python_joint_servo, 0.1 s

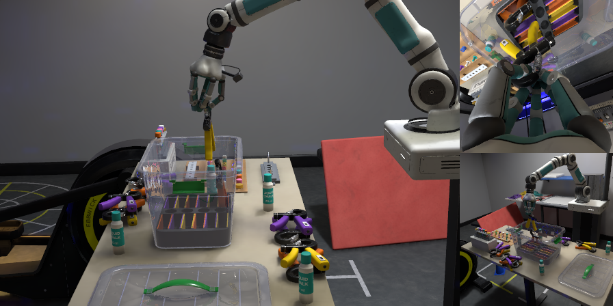R joints 19 27 86 10 51 -32, 687 -183 343, 31 4 -95, 94 12 31, 13, tips 0 -25 147, 8 -4 147, 6 8 148, -5 7 151, -4 -5 150. Torso joints 691. Base. Camera 569 1751 718, 2 -97 -26, -100 -1 -3
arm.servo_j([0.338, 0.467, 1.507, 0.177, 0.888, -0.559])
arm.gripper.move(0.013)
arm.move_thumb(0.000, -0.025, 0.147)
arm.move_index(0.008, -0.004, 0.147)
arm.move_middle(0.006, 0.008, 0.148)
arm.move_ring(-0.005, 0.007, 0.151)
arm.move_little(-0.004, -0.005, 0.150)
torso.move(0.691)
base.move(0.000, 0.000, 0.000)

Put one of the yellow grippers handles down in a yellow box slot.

arm.servo_j([0.353, 0.515, 1.535, 0.243, 0.833, -0.666])
arm.gripper.move(0.000)
arm.move_thumb(0.000, -0.023, 0.145)
arm.move_index(0.002, -0.001, 0.143)
arm.move_middle(0.002, 0.001, 0.144)
arm.move_ring(0.001, -0.001, 0.146)
arm.move_little(0.002, 0.001, 0.146)
